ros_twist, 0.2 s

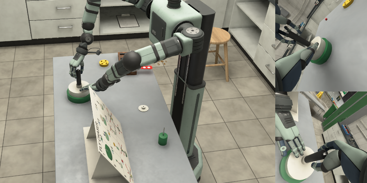R 501 -186 150, -1 -1 -100, 89 45 -1, 36, tips 12 15 105, 20 63 105, 5 64 105, -8 34 55. L 444 -82 49, 3 -4 -100, -48 87 -5, 25, tips 47 -87 62, 23 -120 81, 4 -129 86, -15 -122 82. Base. Camera 941 1390 1292, -36 -70 -61, -90 43 4

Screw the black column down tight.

right_twist: {linear: {x: 0.007, y: 0.008, z: 0.000}, angular: {x: 0.04, y: -0.03, z: 2.02}}
right_gripper: {position: 0.036}
right_thumb: {thumb_x: 0.000, thumb_y: 0.000, thumb_z: 0.000}
right_index: {index_x: 0.000, index_y: 0.000, index_z: 0.000}
right_middle: {middle_x: 0.000, middle_y: 0.000, middle_z: 0.000}
right_ring: {ring_x: 0.000, ring_y: 0.000, ring_z: 0.000}
left_twist: {linear: {x: 0.000, y: 0.000, z: 0.000}, angular: {x: 0.00, y: 0.00, z: 0.00}}
left_gripper: {position: 0.010}
left_thumb: {thumb_x: 0.000, thumb_y: 0.000, thumb_z: 0.000}
left_index: {index_x: 0.000, index_y: 0.000, index_z: 0.000}
left_middle: {middle_x: 0.000, middle_y: 0.000, middle_z: 0.000}
left_ring: {ring_x: 0.000, ring_y: 0.000, ring_z: 0.000}
cmd_vel: {linear: {x: 0.000, y: 0.000}, angular: {z: 0.00}}
